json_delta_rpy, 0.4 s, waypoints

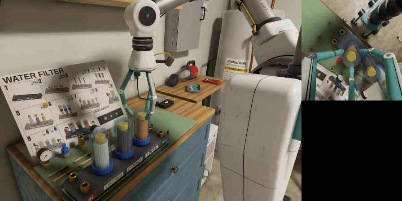R 384 -18 157, 0 0 -100, -32 95 0, 50, tips 0 -31 199, 27 16 199, -28 15 200. Base. Camera -37 363 433, 66 -65 -38, -70 -71 2

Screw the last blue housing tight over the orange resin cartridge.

{"arm": {"position": {"x": -0.2, "y": 0.3, "z": 0.8}, "rotation": {"roll": -0.1, "pitch": 0.3, "yaw": 26.2}, "grip": 0.32, "thumb": {"thumb_x": 0.0, "thumb_y": -3.3, "thumb_z": 0.1}, "index": {"index_x": 2.7, "index_y": 1.5, "index_z": 0.2}, "middle": {"middle_x": -3.0, "middle_y": 1.6, "middle_z": 0.2}}, "base": {"forward": 0.1, "left": 0.9, "turn_left": 0.0}}
